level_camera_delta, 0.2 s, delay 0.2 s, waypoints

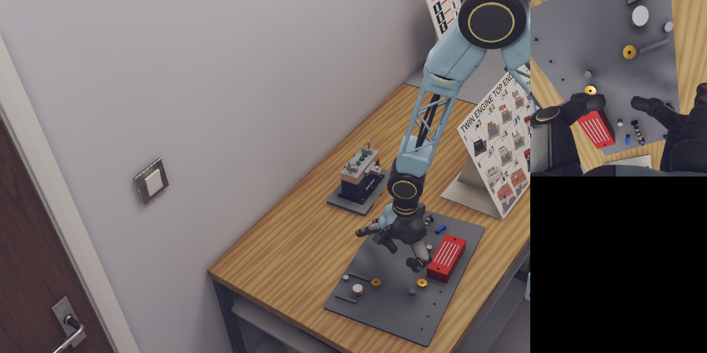R 160 1346 1203, -5 100 3, -59 -6 81, 39, tips 0 -32 158, 30 124 157, 0 30 160, -30 125 157. Camera 1424, -9 65 76, 99 14 0

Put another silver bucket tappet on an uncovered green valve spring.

R515530441501506498501t500500500i500500500m500501500r500500500
